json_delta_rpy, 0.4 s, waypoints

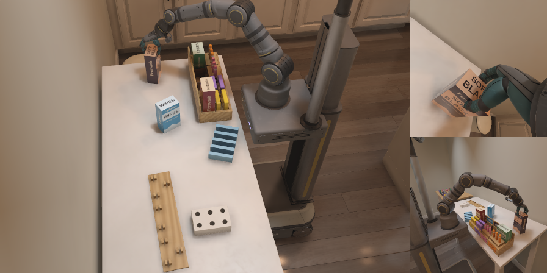R 550 -300 155, 0 -1 -100, 97 -26 0, 47, tips 13 8 104, 18 67 105, 3 68 105. Base. Camera 529 1254 1373, -9 -64 -76, -99 14 1

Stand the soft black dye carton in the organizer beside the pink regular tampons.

{"arm": {"position": {"x": -6.2, "y": -0.3, "z": 33.5}, "rotation": {"roll": 0.1, "pitch": 0.0, "yaw": 1.0}, "grip": 0.40, "thumb": {"thumb_x": 0.1, "thumb_y": 11.6, "thumb_z": -1.0}, "index": {"index_x": 0.0, "index_y": -7.4, "index_z": -0.9}, "middle": {"middle_x": 0.2, "middle_y": -5.4, "middle_z": -1.0}}, "base": {"forward": 0.0, "left": 0.1, "turn_left": 0.0}}
